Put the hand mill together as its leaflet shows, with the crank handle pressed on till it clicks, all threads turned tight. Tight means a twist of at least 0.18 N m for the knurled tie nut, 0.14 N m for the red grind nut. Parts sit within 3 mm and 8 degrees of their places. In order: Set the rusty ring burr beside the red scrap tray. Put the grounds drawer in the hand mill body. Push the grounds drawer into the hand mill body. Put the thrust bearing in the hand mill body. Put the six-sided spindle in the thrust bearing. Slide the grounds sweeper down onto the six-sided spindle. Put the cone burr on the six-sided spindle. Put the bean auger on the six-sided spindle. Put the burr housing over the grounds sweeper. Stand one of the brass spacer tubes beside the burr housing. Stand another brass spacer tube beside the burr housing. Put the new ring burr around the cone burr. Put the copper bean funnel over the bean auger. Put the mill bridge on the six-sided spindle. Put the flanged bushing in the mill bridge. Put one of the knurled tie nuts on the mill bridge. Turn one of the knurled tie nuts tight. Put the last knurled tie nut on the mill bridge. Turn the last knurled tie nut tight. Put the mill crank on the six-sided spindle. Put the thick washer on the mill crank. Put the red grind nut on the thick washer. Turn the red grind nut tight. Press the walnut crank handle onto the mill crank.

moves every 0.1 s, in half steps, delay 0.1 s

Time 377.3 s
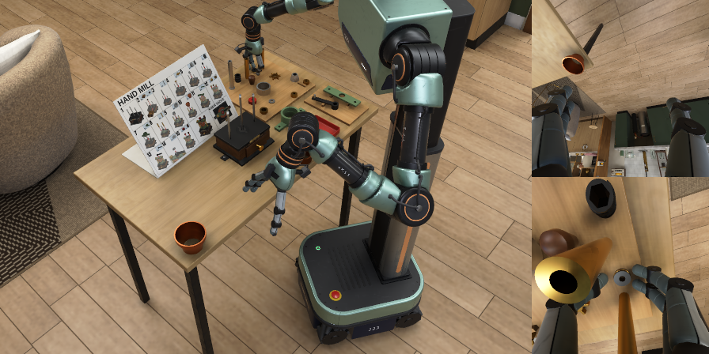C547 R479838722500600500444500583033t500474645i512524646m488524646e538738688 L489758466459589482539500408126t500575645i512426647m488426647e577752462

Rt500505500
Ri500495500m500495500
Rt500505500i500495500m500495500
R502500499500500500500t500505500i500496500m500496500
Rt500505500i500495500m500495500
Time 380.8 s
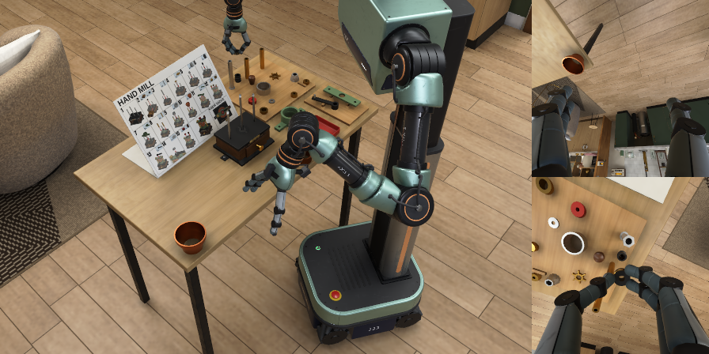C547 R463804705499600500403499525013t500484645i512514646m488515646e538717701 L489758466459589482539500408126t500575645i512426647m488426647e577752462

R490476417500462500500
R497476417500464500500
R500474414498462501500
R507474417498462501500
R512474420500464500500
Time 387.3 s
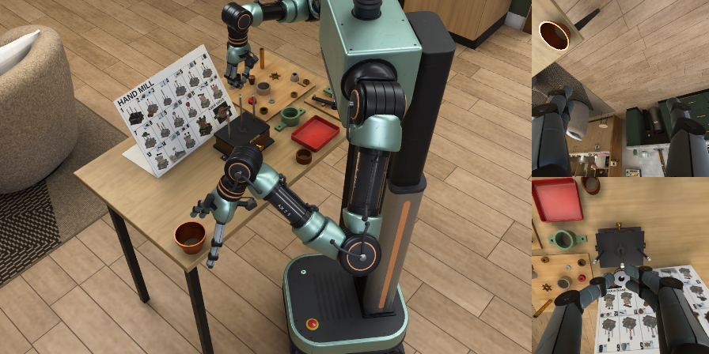C547 R471775617499600499432498427013t500483645i512514646m488514646e535734662 L456758445457589488527500404126t500575645i512426647m488426647e542752429

R500538497
R502528499i500493498m500490496
R500518500
R500510500
R503508500
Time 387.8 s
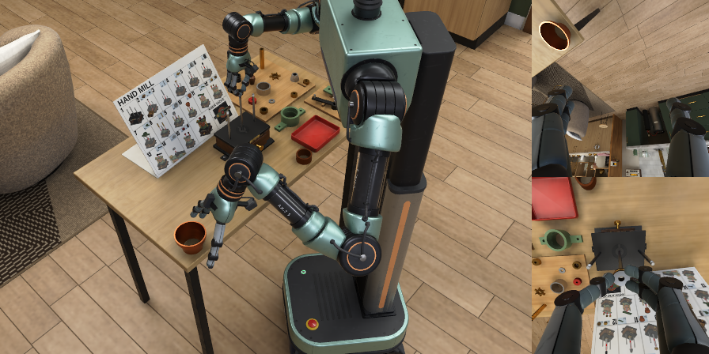C547 R470783616498600499432498427013t500483645i512514646m488514646e539742656 L456758445457589488527500404126t500575645i512426647m488426647e542752429

R503508500
hold
hold
hold
R503512500505496504500t500509497i500495498m500492497
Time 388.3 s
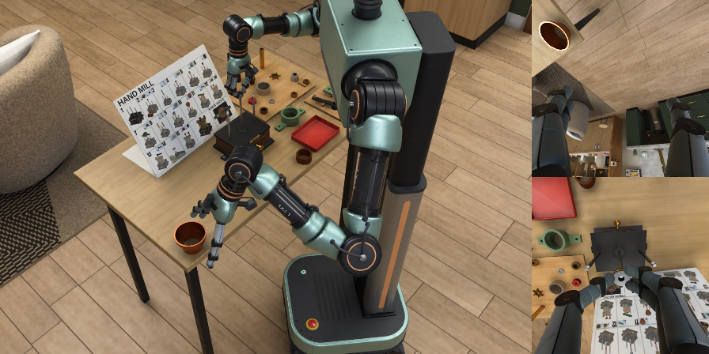C547 R470785616498600499432498427013t500483645i512513646m488514646e539743655 L456758445457589488527500404126t500575645i512426647m488426647e542752429

R503524500510492507500t500508497m500493497
R503526498513494510500t500507498i500496498m500495498
R503520498514498512500t500506498
R504518499514500515500i500496499
R504520499514500515500t500506498i500497499
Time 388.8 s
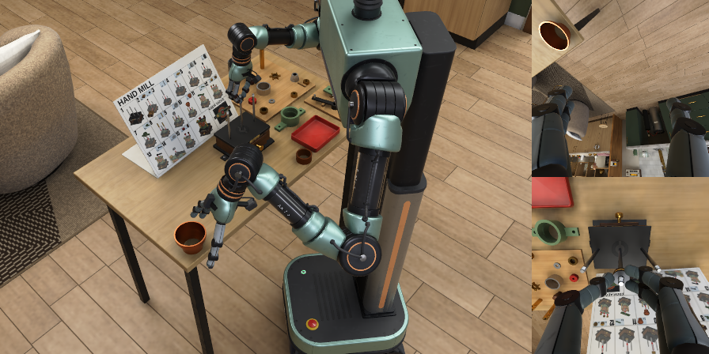C547 R470790616492600506435499424014t500483646i512514646m488514646e545751646 L456758445457589488527500404126t500575645i512426647m488426647e542752429

R503520500514500515500m500495498
R503520500512500516500
R503520500512500516500t500505498m500496498
R504520499514500515500m500499500
R503520498512502513500t500503499m500501501
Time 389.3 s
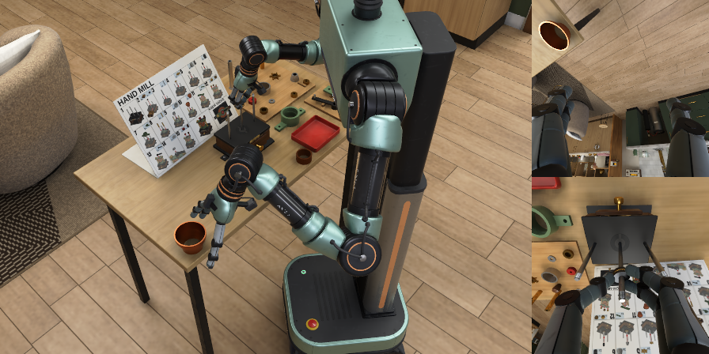C547 R470796616478596518435499424012t500484645i512515646m488511645e556758633 L456758445457589488527500404126t500575645i512426647m488426647e542752430

R503524500511500514500
R503536500507500510500m500502501
R501550502
R501558502
R501558502
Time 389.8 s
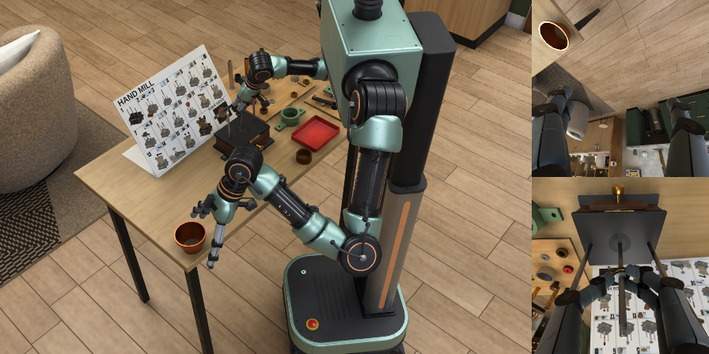C547 R471804616470592526435500424013t500483645i512515646m488512645e565762619 L456758445457589488527500404126t500575645i512426647m488426647e542752430

R501558502
R501552502
R501540502
R501530502
R501520502
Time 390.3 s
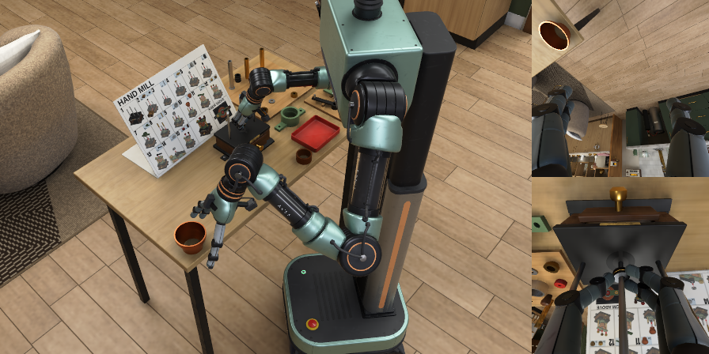C547 R471819616470592526435500424013t500483645i512515646m488513646e567763614 L456758445457589488527500404126t500575645i512426647m488426647e542752430

R501516502
R501510502
hold
hold
Rt500505498m500499499
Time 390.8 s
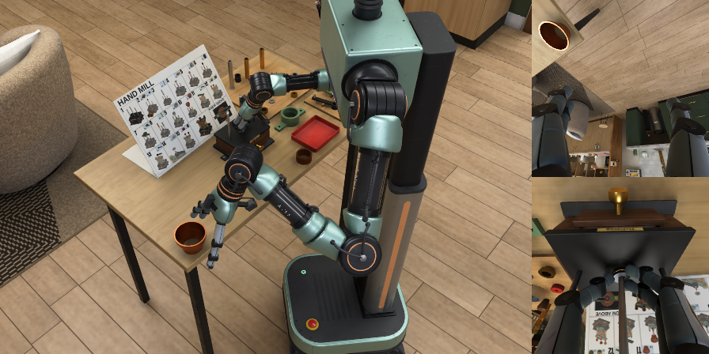C547 R471822616470592526435499424013t500483645i512514646m488513646e567763613 L456758445457589488527500404126t500575645i512426647m488426647e542752430

Rt500504499i500497500m500499500
Rt500501500i500499500
R501500502t500499500i500501500m500501500
Rt500498500i500502500m500503500
Rt500497500i500504500m500505500
Rt500496499i500505500m500506500
R503496500t500495500i500508501m500507501
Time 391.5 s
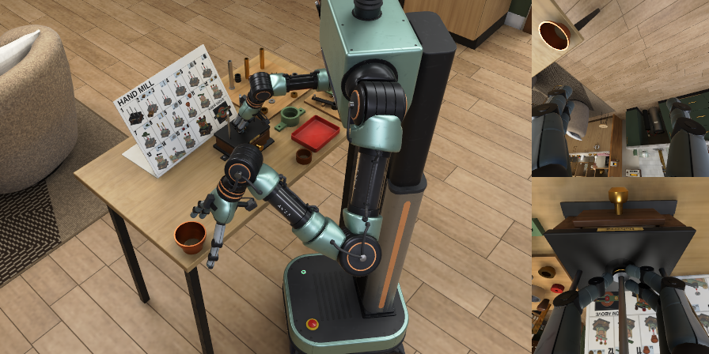C547 R471822616470592526435500424017t500481646i512516646m488515646e567763613 L456758445457589488527500404126t500575645i512426647m488426647e542752430

R506488498t500496500i500509501m500506501
R511476494i500506501
R517456490i500501500
R521438484m500502500
R513424488499504498500m500501500
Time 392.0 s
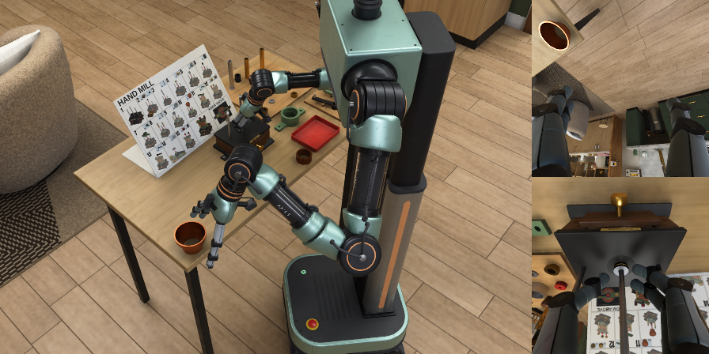C547 R472817614470592526435500424030t500476646i512524647m488522646e569762613 L456758445457589488527500404126t500575645i512426647m488426647e542752430

R500418497496512495500
R474422522492522493500
R452434549491530492500
R444456572490534490500
R453478583490536490500
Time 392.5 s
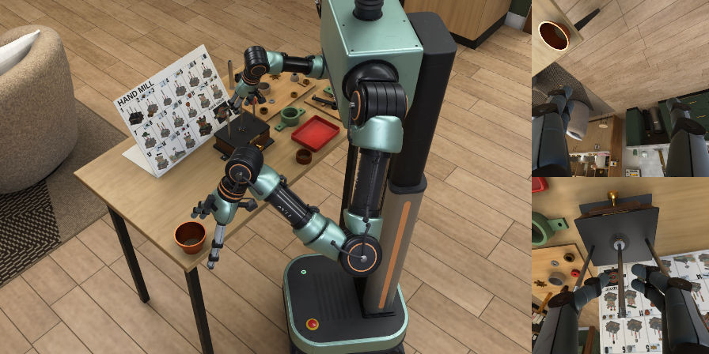C547 R469798617477594525425499434030t500476646i512523646m488523646e557762624 L456758444457589488527500404126t500575645i512426647m488426647e542752430

R474500592490538493500
R494520595488538494500
R512536596489534496500
R520542596489532496500
R525544596489530498500
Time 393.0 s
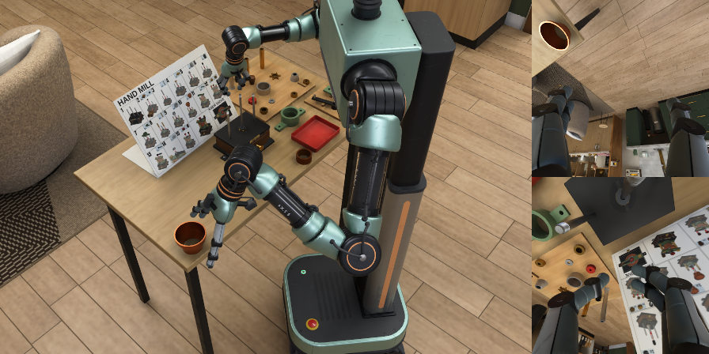C547 R463800641492597521407500463030t500476646i512523646m488523646e543742656 L456758445457589488527500404126t500575645i512426647m488426647e542751429

R524540598489530498500
R516528601489530498500
R507514605489532498500
R492494606487532500500
R481478604488530501500
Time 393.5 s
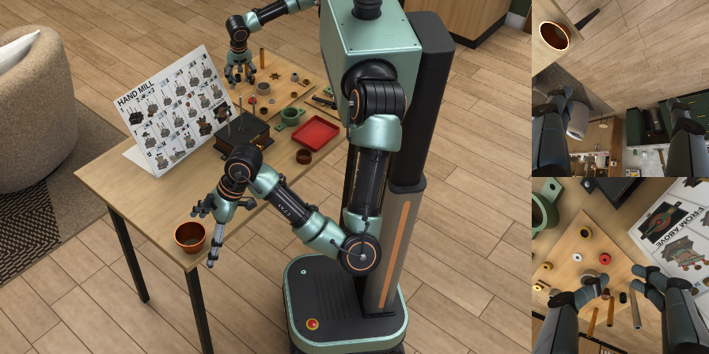C547 R468809668499599512400500491030t500476646i512523646m488523646e542720670 L456758445457589488527500404126t500575645i512426647m488426647e542752429

R468466600491532502500
R464464588491532502500
R468476567491530502500
R477490545493526500500
R488502524496520501500
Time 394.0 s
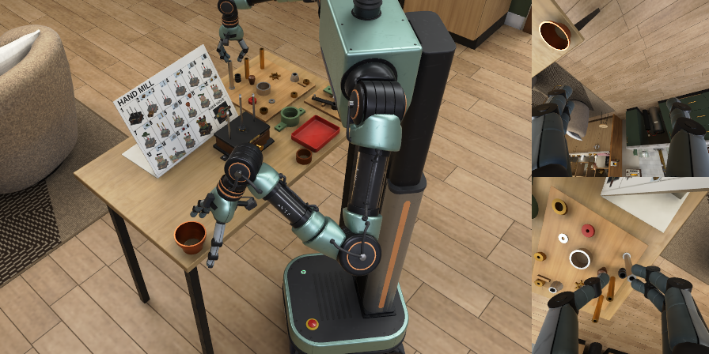C547 R460803693500600502402500521030t500476646i512523646m488523646e533721669 L456758445457589488527500404126t500575645i512426647m488426647e542752429

R496510511500516500500
hold
R502500499501502502500
hold
R502498499
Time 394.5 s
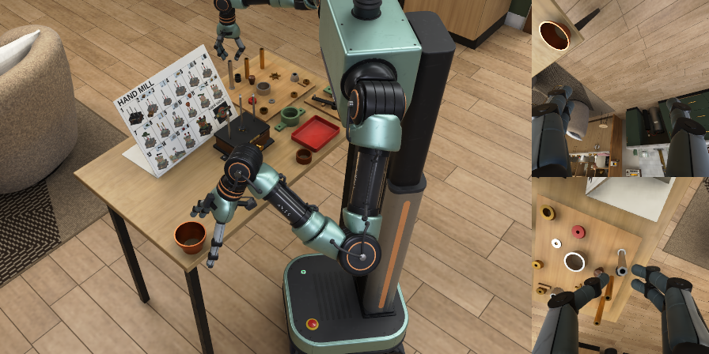C547 R458804696500600500405500532030t500476646i512523646m488523646e529726666 L456758445457589488527500404126t500575645i512426647m488426647e542752429

R502502499
R500516497500494500500
R499532496500488500500
R498542494500486500500
R499542496503488500500
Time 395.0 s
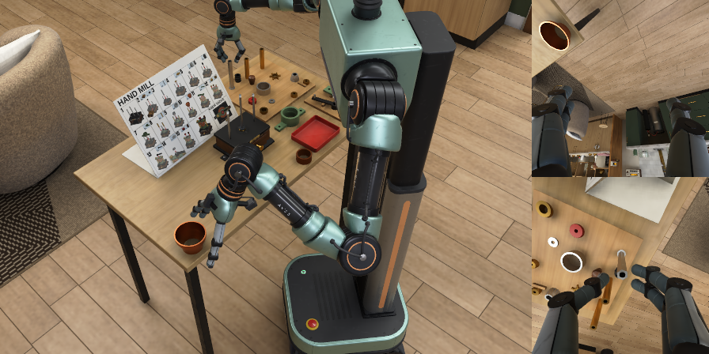C547 R457808696500600500404500528030t500476646i512523646m488523646e527729664 L456758445457589488527500404126t500575645i512426647m488426647e542752429

R500538497
R504532499500498500500t500505500i500496500m500496500
R504526499m500495500
R502518499t500505500i500496500
R502508499t500505500i500495500m500495500
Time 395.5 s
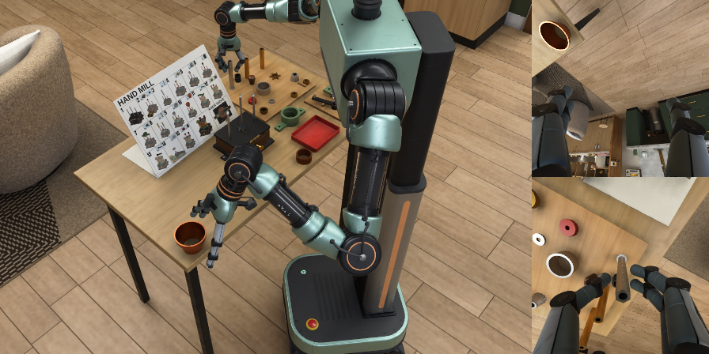C547 R457818696500600500403500522024t500479646i512521646m488520647e523735659 L456758445457589488527500404126t500575645i512426647m488426647e542752429

Rt500505500m500495500
Rt500505500i500495500m500495500
Rt500505500i500495500m500495500
Rt500505500i500495500m500495500
Rt500505500i500495500m500495500
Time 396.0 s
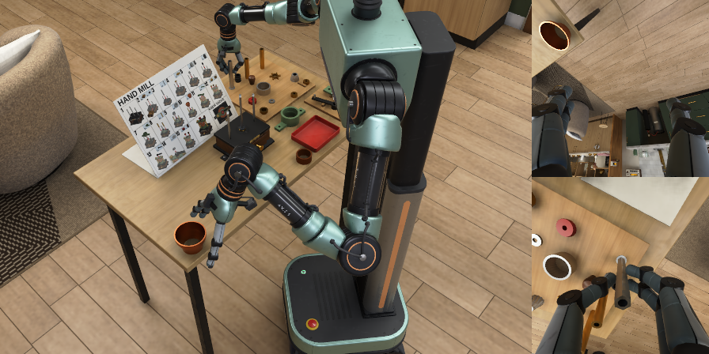C547 R457820696500600500403500522010t500486646i512514646m488513647e522736658 L456758445457589488527500404126t500575645i512426647m488426647e542752429

Rt500500499i500495500m500500499
Ri500495500m500501500
Ri500494499
Ri500494499
Rt500506498i500496498m500495498
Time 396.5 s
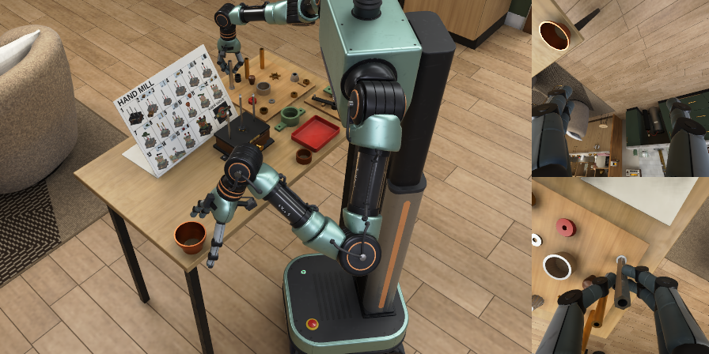C547 R457820696500600500403500522008t500487646i512510647m488512647e522736658 L456758445457589488527500404126t500575645i512426647m488426647e542752429

R502496499t500512495i500493496m500490496
R502486499t500517492i500490494m500487494
R502472499t500513494i500491496m500490496
R504466499t500510496i500493497m500492497
R503464498
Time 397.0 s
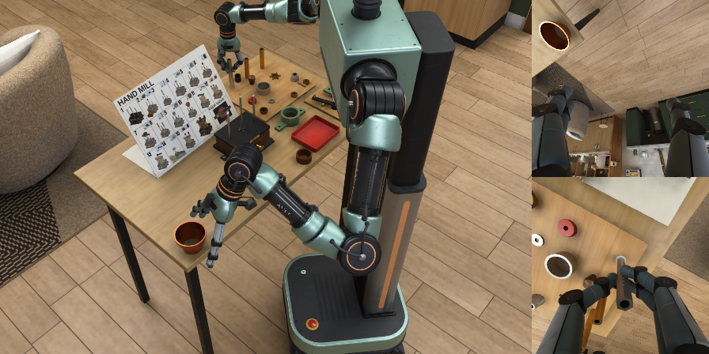C547 R457817696500600500403500522003t500489644i512508646m488511646e524734659 L456758445457589488527500404126t500575645i512426647m488426647e542752429

R502466499t500511496i500492497m500491497
R502468499t500513494i500491496m500489495
R502480499t500514494i500489496m500488495
R502490499i500489495
hold
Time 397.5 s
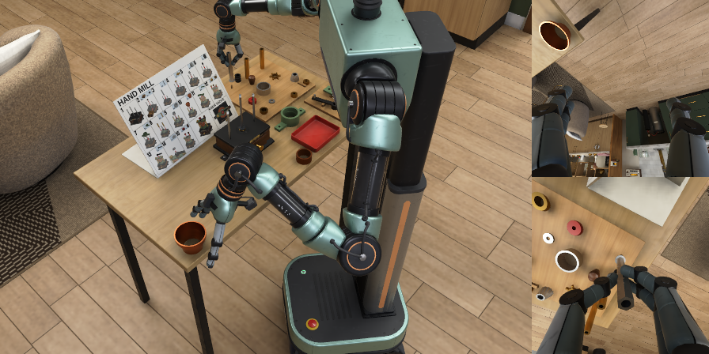C547 R457810696500600500403500522003t500489645i512508646m488511646e526730663 L456758445457589488527500404126t500575645i512426647m488426647e542752429

hold
hold
R503496498
hold
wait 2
R499466498500498500500
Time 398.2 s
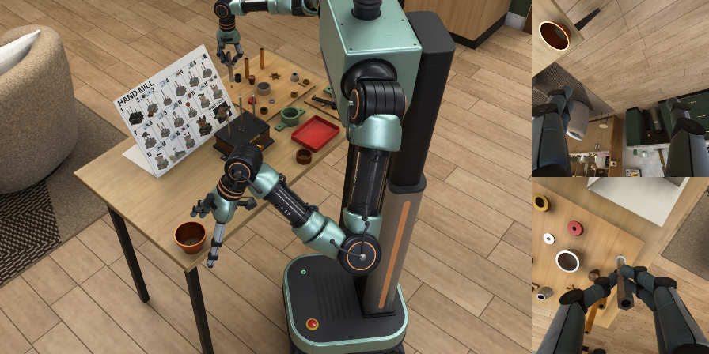C547 R457810696500600500403500522003t500489645i512508646m488511646e526730663 L456758445457589488527500404126t500575645i512426647m488426647e542752429

R493436498500494500500
R489412498501490502500
R486402495500490500500
R483394490498490501500
R479394486498488501500
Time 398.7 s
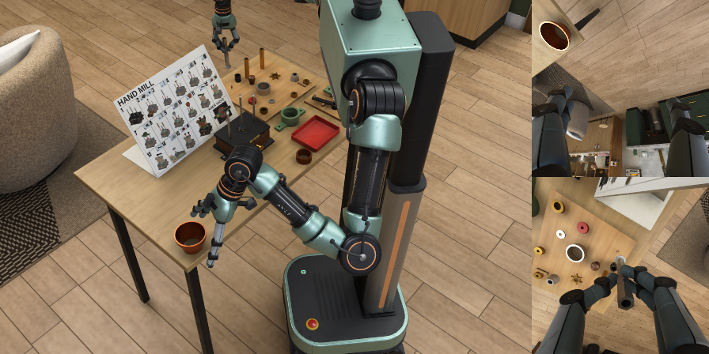C547 R454791695500600500401500516003t500489645i512508646m488511646e528721668 L456758445457589488527500404126t500575645i512426647m488426647e542752429

R476396481500488500500
R472398476498488501500
R471402469498488501500
R474406462500488500500
R476412448499488498500
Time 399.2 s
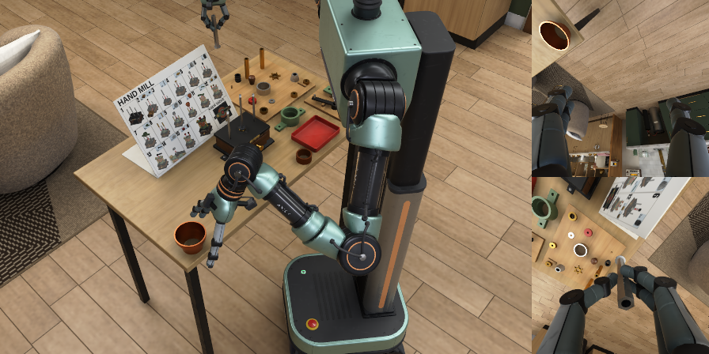C547 R447767690499600500400499506003t500490645i512508646m488511646e525710671 L456758445457589488527499404126t500575645i512426647m488426647e542752429

R479424436498486501500
R487444417498482501500m500487494
R503468405500482500500
R516490398500482500500
R525508401498482501500
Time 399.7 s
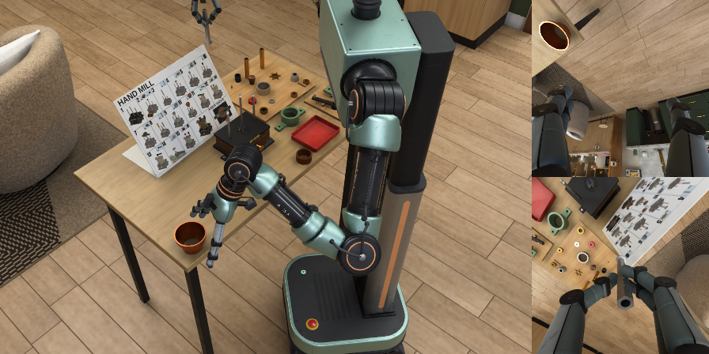C547 R442751672499600499400499491002t500489645i512508646m488510646e520713669 L456758445457589488527499404126t500575645i512426647m488426647e542752429

R529518413497484500500
R528522424497486500500
R522522443497488500500
R519518456497492500500
R512508476498496501500
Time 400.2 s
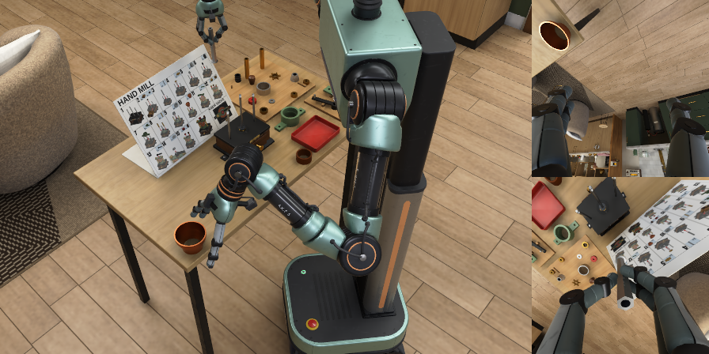C547 R448756649499600498403499476002t500489645i512508646m488510646e524713670 L456758445457589488527500404126t500575645i512426647m488426647e542752429

hold
R504498499
hold
B499501501
B493504504
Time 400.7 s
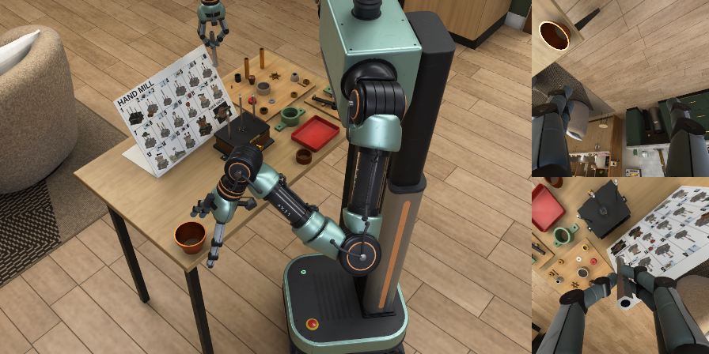C547 R449757647499600498403498475002t500489645i512508646m488510646e525713670 L456758445457589488527500404126t500575645i512426647m488426647e542752429

B481511511
R510494497500500500500 B467519518
B457525524
B452528527
B450529528
